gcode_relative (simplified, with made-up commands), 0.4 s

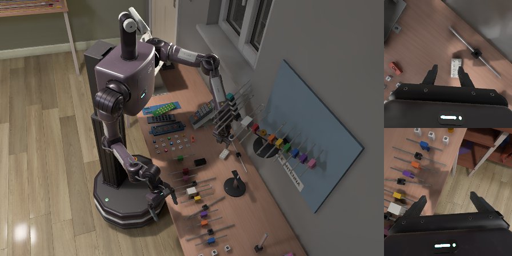R 437 -401 108, 45 -19 -88, -39 -92 0, 110. L 549 122 80, 4 25 -97, 97 -26 -2, 50. Base. Camera 706 -1079 1448, -19 66 -73, 93 37 9

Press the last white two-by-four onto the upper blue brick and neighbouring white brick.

T1 G91 G1 X0.1 Y-0.5 Z-0.3
T2 G91 G1 X22.0 Y-12.8 Z-27.4 A1.1 B-1.3 C2.3 S50.3
